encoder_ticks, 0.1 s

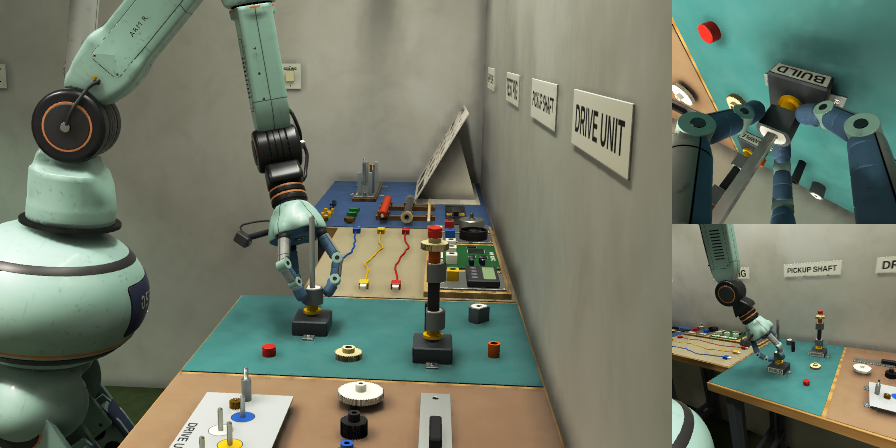R joints 4 25 138 -102 28 43, 351 -143 862, 20 -48 -86, 63 73 -26, 34, tips 0 -28 147, 19 10 145, -23 11 147. Torso joints 274. Base. Camera 292 -1378 1230, 8 98 -20, 100 -8 0
2093,2334,3617,891,2363,2536,34,0,-28,147,19,10,145,-23,11,147,274,0,0,2048

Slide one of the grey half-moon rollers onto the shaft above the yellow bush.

2094,2291,3621,961,2360,2456,40,0,-32,147,22,11,145,-26,13,147,275,0,0,2048
